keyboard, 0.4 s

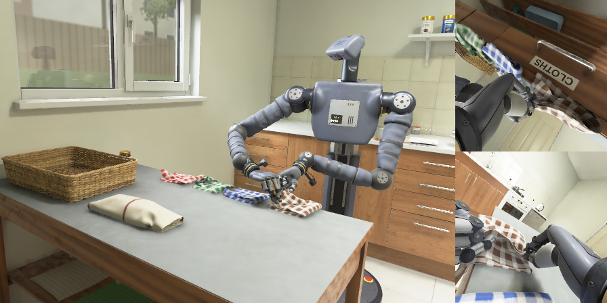R 200 429 1213, 34 83 -43, 51 -55 -66, 0, tips 16 39 125, 24 50 125, 6 49 126, -10 43 56, -22 41 51. L 261 430 1301, -9 16 -98, 85 -50 -16, 0, tips 13 -41 124, 23 -45 124, 6 -52 128, -10 -43 56, -22 -42 51. Base. Camera 463, 1 21 98, 100 -4 0

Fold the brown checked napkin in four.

R> a3 f2 w2 L> a3 f2 w2
